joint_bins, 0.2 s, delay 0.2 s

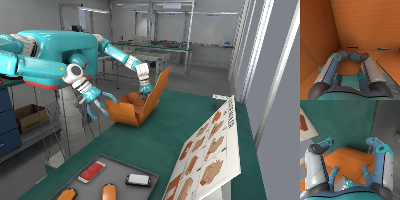R joints 71 74 -82 127 49 -46 -47, 472 -219 116, 53 31 -79, -64 76 -13, 98, tips 0 -57 123, 57 0 123, 0 55 123, -56 0 123. L joints 63 22 -54 76 48 -100 100, 541 134 45, 16 19 -97, -69 -69 -24, 2, tips 0 6 122, 7 0 123, 0 -9 123, -8 0 123. Torso joints 415. Base. Camera 933 -836 475, -34 86 -37, 92 39 5

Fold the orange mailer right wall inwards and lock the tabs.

123 119 125 138 113 111 139 204 128 128 128 128 128 128 128 128 128 128 128 128 124 132 127 140 122 131 134 0 128 128 128 129 128 129 128 128 128 127 128 129 128 128 128 128
